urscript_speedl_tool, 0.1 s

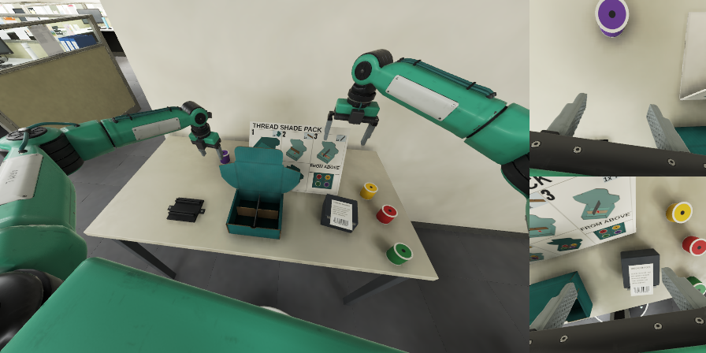R 267 340 500, 0 100 0, 97 0 -24, 110. L -233 502 611, 6 99 13, 95 -2 -32, 78. Base. Head 14 46. Camera 653, 0 72 69, 100 0 0

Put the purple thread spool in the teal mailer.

speedl(in_tool([-0.004, 0.000, -0.002, 0.00, 0.00, 0.00]), a=5) # right
rq_move(0) # right
speedl(in_tool([0.192, -0.061, 0.130, -0.02, 0.09, 0.08]), a=5) # left
rq_move(74) # left
set_base([0.000, 0.000, 0.00])
set_head([0.00, 0.00])
